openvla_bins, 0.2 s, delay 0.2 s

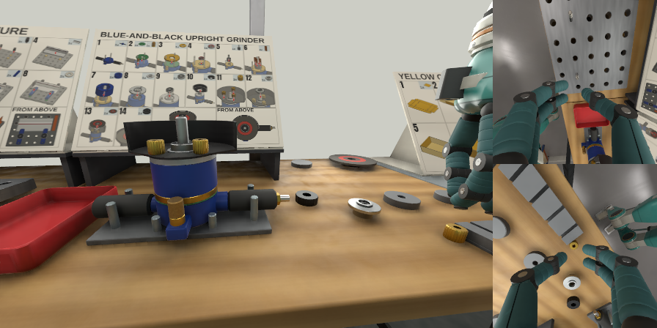R 254 31 203, -3 97 23, -49 19 -85, 23, tips 0 -20 145, 12 19 146, -12 20 146. L -479 -81 114, 0 96 28, 7 -28 96, 19, tips 0 19 145, 12 -18 146, -12 -18 147. Base. Head -6 16. Camera 148, 0 -96 -27

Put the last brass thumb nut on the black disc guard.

128 129 128 128 128 128 46 128 128 128 128 128 128 128 128 128 128 128 128 128 128 128 39 128 128 128 128 128 128 128 128 128 128 128 128 128 128
